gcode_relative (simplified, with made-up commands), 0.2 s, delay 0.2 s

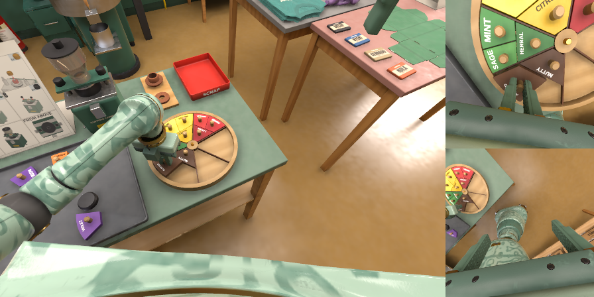R 362 -197 1285, 0 0 -100, 0 -100 0, 110. L 404 197 852, 0 -1 -100, -12 -99 1, 13. Base. Camera 122 5 1397, 53 4 -85, 8 -100 0

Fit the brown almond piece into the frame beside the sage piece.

T2 G91 G1 X0.1 Y-0.3 Z-3.4 A0.0 B0.0 C0.0 S0.3
